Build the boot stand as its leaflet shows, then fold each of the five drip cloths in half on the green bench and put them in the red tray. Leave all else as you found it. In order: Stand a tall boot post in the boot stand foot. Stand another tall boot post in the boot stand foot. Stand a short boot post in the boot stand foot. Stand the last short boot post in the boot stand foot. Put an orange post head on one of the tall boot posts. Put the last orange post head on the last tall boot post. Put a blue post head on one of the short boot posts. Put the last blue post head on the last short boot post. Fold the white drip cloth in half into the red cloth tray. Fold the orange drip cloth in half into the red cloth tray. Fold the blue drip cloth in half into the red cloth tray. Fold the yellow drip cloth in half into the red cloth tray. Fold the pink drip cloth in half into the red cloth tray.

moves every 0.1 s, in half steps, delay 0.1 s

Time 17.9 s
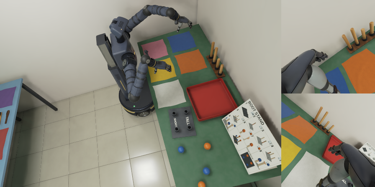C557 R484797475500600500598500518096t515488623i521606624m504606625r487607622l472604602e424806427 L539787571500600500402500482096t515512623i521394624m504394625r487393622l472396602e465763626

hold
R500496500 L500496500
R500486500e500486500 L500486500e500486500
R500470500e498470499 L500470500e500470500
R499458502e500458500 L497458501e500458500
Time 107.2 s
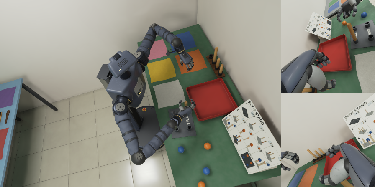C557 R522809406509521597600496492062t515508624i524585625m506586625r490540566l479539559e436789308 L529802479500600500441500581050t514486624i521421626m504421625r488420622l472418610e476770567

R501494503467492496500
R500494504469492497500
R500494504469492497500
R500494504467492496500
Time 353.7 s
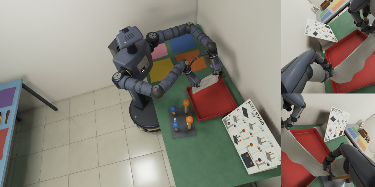C557 R545816443503600496565495425000t516538625i523550625m508549624r490543556l478542551e475759403 L584817466503600496471505596000t514461625i524453625m507450627r490457556l478458550e548780564

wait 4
R501502496500502500500 L502500494500502500500m497516490
R504502491500504500500 L506502485500504500500
R506504485500506500500 L509504476500506500500
R506506479500506500500 L514506469500506500500
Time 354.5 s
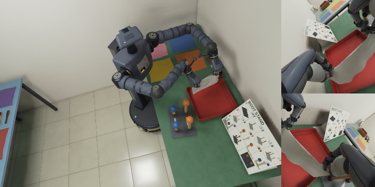C557 R545817443503600496565495424000t516538625i523550625m508549624r490543556l478542551e475759403 L584817465503600496472505596000t514461625i524453625m507450627r490457556l478458550e549780563

R508508473500508500500 L516508463500508500500
R511510470500510500500 L516508457500510500500
R511510470500512500500 L517510455502512501500
R511508470502512501500 L520508454500512500500
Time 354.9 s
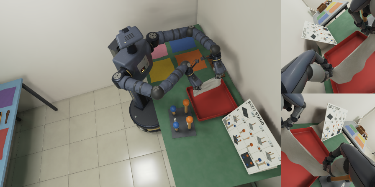C557 R547818437502600496560496420000t516538625i523550625m508549624r490543556l478542551e475761402 L587818457502600496478504598000t514461625i524453625m507450627r490457556l478458550e551782554

R511508470502512501500 L520508454500510500500
R511510470500510500500 L519508456500510500500
R511512470500510500500 L517510455500510500500
R511514472500510500500 L517514455501510498500
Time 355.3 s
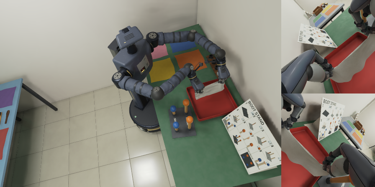C557 R550820432501600497553497415000t516538625i523550625m508549624r490543556l478542551e475763402 L591820448501600496485504599000t514461625i524453625m507450627r490457556l478458550e552783541

R510518474500510500500 L516518457501510498500
R510524474500510500500 L515522461500510500500
R508528478500510500500e501510503 L513528466500510500500
R507532481500508500500 L509532469500508500500
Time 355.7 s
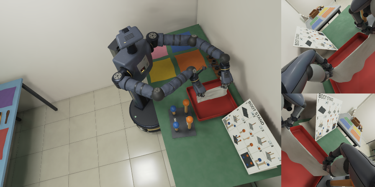C557 R552824425501600497546497411000t516538625i523550625m508549624r490543556l478542551e475766402 L595824438501600497494503600000t514461625i524453625m507450627r490457556l478458550e551784528

R506534485500506500500 L508534473500506500500
R504538489498506499500 L508538479499504497500
R501538496 L504540491497504497500
R499538508496504499500 L500538504496504499500
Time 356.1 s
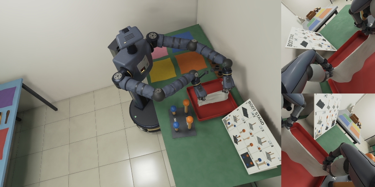C557 R554832422501600497541497409000t516538625i523550625m508549624r490543556l478542551e476769403 L597832432501600497499503600000t514461625i524453625m507450627r490457556l478458550e549787518

R495532524494502498500e508538514 L497530520494502500500e504518529
R493524536493500497500e507544515 L494524532492500499500
R490524537492500499500e507546520 L493524536493500497500
R492528533492500499500e507546522 L491528535493500497500
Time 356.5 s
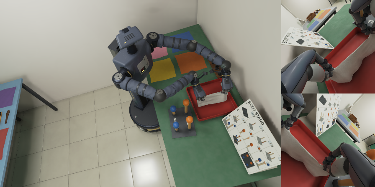C557 R553838424502600494540494409000t516538625i523550625m508549624r490543556l478542551e477777406 L597838434501600493501506600000t514461625i524453625m507450627r490457556l478458550e549791524

R493530529493500497500e505546521 L492530531494500500500
R493532529494500498500e504546523 L493532529494500500500
R493534529494500500500e500548523 L494532528494500500500
R493534529494500500500e500550528 L495532530494500498500
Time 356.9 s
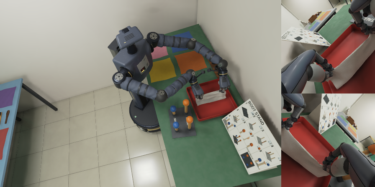C557 R552845432503599488540488409000t516538625i523550625m508549624r490543556l478542551e478786410 L595845442503599488501512599000t513461625i524453625m507450627r490457556l478458550e549796534

R493534529494500498500e500544528 L493532529494500498500
R493532529494500498500e502534529 L493532529494502500500
R491532529493500497500e500534528 L493534529494500500500
R493532529493500497500e499538532 L493534529494500500500
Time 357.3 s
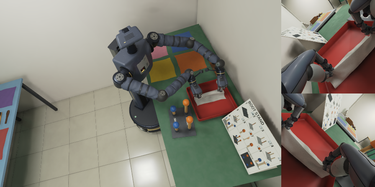C557 R550851437504599484540484410000t516538625i523550625m508549624r490543556l478542551e479796416 L594851447504599484501516599000t513461625i524453625m507450626r490457556l478458550e548801542

R493532529494500500500e498536533 L493532529494500500500
R493532529494500500500e496534533 L494530528493500497500
R493530525494500498500e495534530 L495528526493500497500
R494524521494500498500e496526526 L496524522494500498500
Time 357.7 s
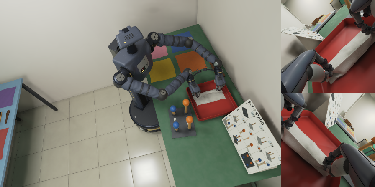C557 R549859444505598479539479411000t516538625i523550625m508549624r490543556l478542551e478803423 L592859454505598479501521598000t513461625i524453625m507450626r490457556l478458550e545805549

R496518516494500498500e498518523 L498518516496500500500
R496512511e498516516 L498514512
R498506506 L498506506498500499500
hold
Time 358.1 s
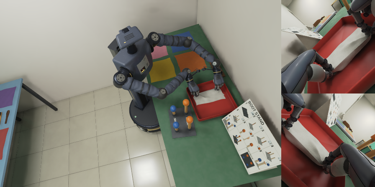C557 R548863448506597475539475411000t516538625i523550625m508549624r490543556l478542551e477808428 L592863458505597475501525597000t513461625i524453625m507450626r490457556l478458550e543808552

L500500500
hold
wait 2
R500496496 L501494496
R501490492497500501500 L501488492
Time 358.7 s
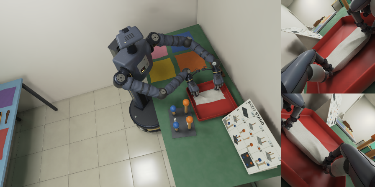C557 R548863448506597475539475411000t516538625i523550625m508549624r490543556l478542551e477808428 L592864458506597475501525597000t513461625i524453625m507450626r490457556l478458550e543808553

R503482486 L503482486
R503476482 L504476484498500499500
R502470477498500499500 L505470481
R503466475 L505464476498500499500
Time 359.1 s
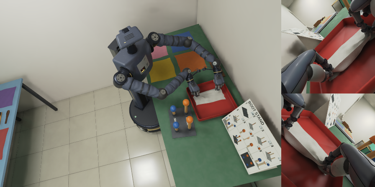C557 R549860445506596474539474412000t516538625i523550625m508549624r490543556l478542551e478807426 L592860455506596474501526597000t513461625i524453625m507450626r490457556l478458550e544807551

R505464476498500499500 L505464474498500499500
R505464474 L507464475498500499500
R505464474498498499500 L507464475498500499500
R505468470 L506466472496500499500
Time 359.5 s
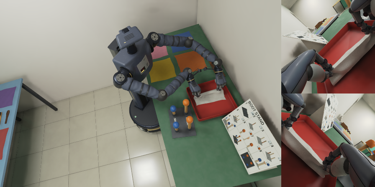C557 R550852440506596473539473412000t516538625i523550625m508549624r490543556l478542551e478803421 L594853450506596473502527596000t513461625i524453625m507450626r490457556l478458550e545805548

R506470468496500500500 L507468471496498499500
R506470468 L509470469
R506472466498500499500 L508472467498500499500
R505476463498498499500e495478473 L508476467496500499500e507486471
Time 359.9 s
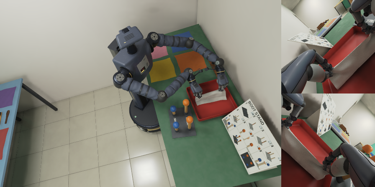C557 R551847434506595471540471413000t516538625i523550625m508549624r490543556l478542551e477800417 L595846445507596471501529596000t513461625i524453625m507450626r490457556l478458550e547802543

R506478462496498499500 L509476465496498499500
R508478462496498499500 L509476465496498499500
R508478462 L509478465
R509478460496500500500 L509478465496498499500
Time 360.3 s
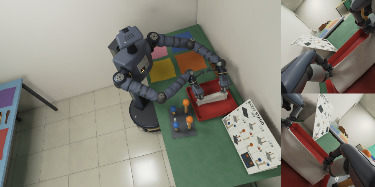C557 R553841426508595469540469414000t516538625i523550625m508549624r490543556l478542551e476796411 L597841436507595469500531595000t513461625i524453625m507450626r490457556l478458550e548800536

R507478460 L508478462
R506480462496498499500 L507478464498500499500
R508480462 L509478465496500499500
R509482460496498499500 L509482465496498499500
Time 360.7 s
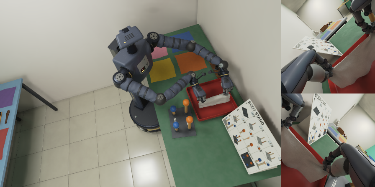C557 R555836418508594467541467415000t516538625i523550625m508549624r490543556l478542551e475793407 L599836428508594467500533594000t513461625i524453625m507450626r490457556l478458550e548798528

R506496466 L508496469
R503514475 L505512476
R500524496 L501524496
R496526518 L497524518
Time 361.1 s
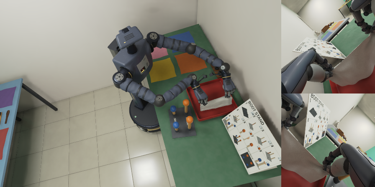C557 R556834411509594466541465416000t516538625i523550625m508549624r490543556l478542551e474792404 L600835422509594466499534594000t513461625i524453625m507450626r490457556l478458550e547797520

R491524535502500501500e507510515 L494522534500502500500
R490518543502502501500 L491516541502502501500
R490516543502502501500 L491516541
R489516541 L491514540502502501500
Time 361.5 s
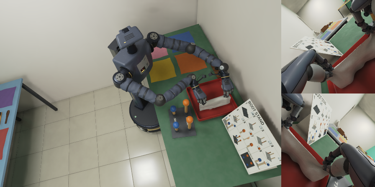C557 R555840416509594467541466415000t516538625i523550625m508549624r490543556l478542551e475794407 L599840427508594466500534594000t513461625i524453625m507450626r490457556l478458550e547800526

R489514534502500501500 L491514535502502501500
R491510531 L492510531
R493508523502502501500 L495508526502500501500e503498527
R496506518 L496506518
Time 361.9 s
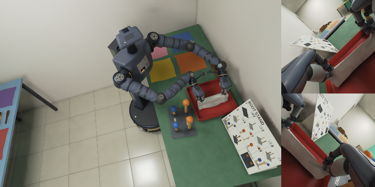C557 R553843424509594468540467415000t516538625i523550625m508549624r490543556l478542551e476797411 L597843434508594467500533595000t513461625i524453625m507450626r490457556l478458550e547802534

R497504507 L498502510
hold
hold
hold
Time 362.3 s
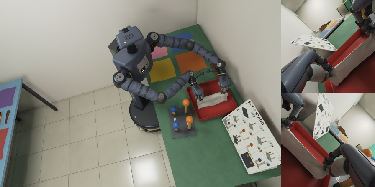C557 R553844426508594468540468414000t516538625i523550625m508549624r490543556l478542551e476798413 L597844437508594468500532595000t513461625i524453625m507450626r490457556l478458550e547802537

R499502504 L500504506
R496508509502500501500 L498508510502502501500
R496514518 L498514516
R494518521502500501500 L497518520503500499500
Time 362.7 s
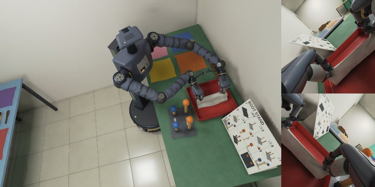C557 R552845428508595469540468414000t516538625i523550625m508549624r490543556l478542551e476798413 L596845438507595469501531595000t513461625i524453625m507450626r490457556l478458550e547802537

R493522525 L495522526503500499500
R494524528502500501500 L494524528
R494526528 L496526528502502501500
R494528528502502501500 L496528528
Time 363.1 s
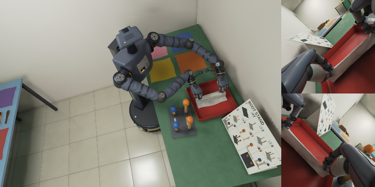C557 R551849433507595470540470413000t516538625i523550625m508549624r490543556l478542551e477801416 L595850443507595470501530595000t513461625i524453625m507450626r490457556l478458550e546804542

R493526529504502501500e505510521 L494526528502500501500
R493526529e503508520 L493526529502500501500
R493526529502500501500 L495524530504502501500
R493526529502500501500 L494526528
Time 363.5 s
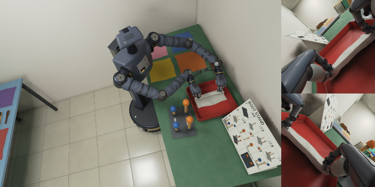C557 R550855439507596472539471412000t516538625i523550625m508549624r490543556l478542551e477804421 L594855449507596471501529596000t513461625i524453625m507450626r490457556l478458550e545806546

R492526527502500501500 L494526528
R493526529502500501500 L496526528502500501500
R494522528502500501500 L496522528504500501500
R493518523504500501500 L495518524
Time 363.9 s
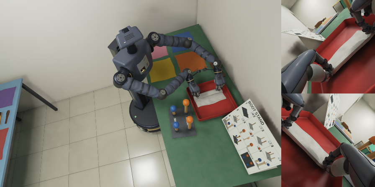C557 R549861445506596473539473412000t516538625i523550625m508549624r490543556l478542551e477807426 L593861455506596473502527596000t513461625i524453625m507450626r490457556l478458550e543808550

R496514518 L495514519503500499500
R496510511 L497510514
R497506507
hold
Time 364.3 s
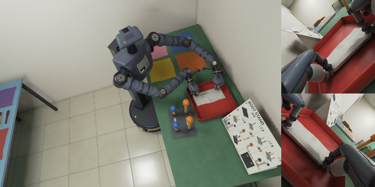C557 R548863449506597474539474412000t516538625i523550625m508549624r490543556l478542551e477809429 L592863459506596474502525597000t513461625i524453625m507450626r490457556l478458550e542809553

hold
hold
Rt503529487i497487494m497491494r500500501l500500501 Lt505470486i495512494m497514491r500500501l500500501
Rt501514494i500498498m498500498r500498504l501498502 L499500502t503485494i499499500m499502496r500502503
R499500502t499496499i501511501m499512501r500498507l501497507 Lt502504498i499488500m499490498r500501505l501502504
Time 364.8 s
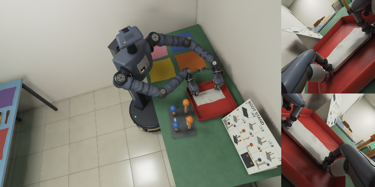C557 R548864449506597474539474412000t516539625i524550626m505549624r490543556l478542551e477809430 L592864459506597475502525597000t514461625i526453625m508449626r490457556l478458551e542809553

Rt499489500i500514501m502516502r500498508l501498507 L499500502t501511499i498484501m500486500r500502505l501502505
Rt499486500i500515500m501516501l500499506 Lt501514500i499484501m499486500r500501504
Rt499490501i500508500m501508501r500499503 Lt500510500i499489500m499492500r500500502l500501503
Rt500497500i500503499m500502500r500500502 Lt500503501i499496500m499498500r500500502
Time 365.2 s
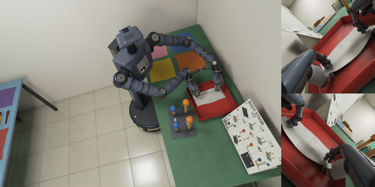C557 R548864449506597474539474412021t515529624i524565626m506566625r490541564l479539559e477809430 L592864459506596474502525597021t515471624i524436626m507435625r490459562l479460556e542809553

Rr500500501 Li500500499r500500502l500500502
Ri500499500r500500501 L499500502t500499500r500500502
R499500504m500499500 L499500504r500500502l500500502
R498500506 L500500506
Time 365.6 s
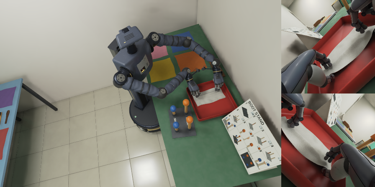C557 R548864449506597474539474412023t515528624i524566625m506566625r490541566l478539559e477809430 L592864459506597475502525597023t515472625i524434625m506434626r490459564l478461558e542809554

R497500507 L500498506
R497498507 L497498507r500501501
R497498507 L497498507
R500498506 L498498506
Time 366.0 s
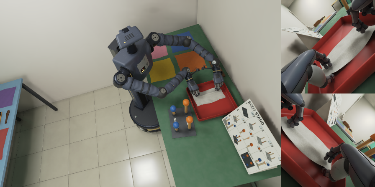C557 R547864451506597474539474412022t515528624i524565626m506565625r490540566l478539559e477809431 L592864461506597475502525597022t515472624i524434625m506434626r490459565l478461559e542809555

R500498506 L498496506
R499498504
R499498504
L499500502
